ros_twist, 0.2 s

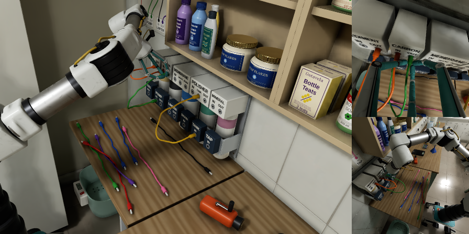R 747 36 271, 62 -7 -78, -27 -96 -12, 12, tips 0 -16 198, 10 8 198, -1 8 195. Base. Camera 126 -899 780, 51 67 -54, 82 -57 8

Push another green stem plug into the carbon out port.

twist: {linear: {x: -0.094, y: 0.005, z: 0.077}, angular: {x: 0.00, y: 0.00, z: -0.04}}
gripper: {position: 0.016}
thumb: {thumb_x: 0.000, thumb_y: -0.017, thumb_z: -0.004}
index: {index_x: 0.010, index_y: 0.003, index_z: -0.004}
middle: {middle_x: -0.012, middle_y: 0.009, middle_z: 0.000}
cmd_vel: {linear: {x: 0.000, y: 0.000}, angular: {z: 0.00}}
